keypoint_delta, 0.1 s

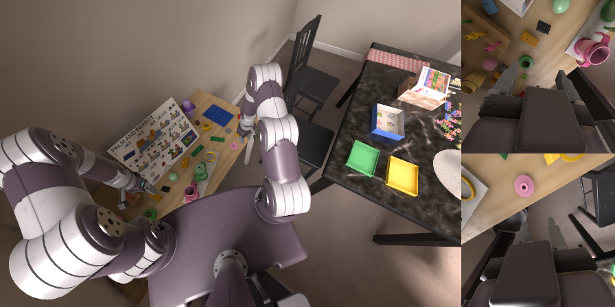R 82 802 514, 0 100 -1, 77 0 64, 40. L -382 728 196, 2 100 0, 100 -2 -4, 80. Base. Camera 939, 0 89 46, 100 0 0

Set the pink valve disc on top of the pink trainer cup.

R463541518501500499494499507 L443482491494501519497498477
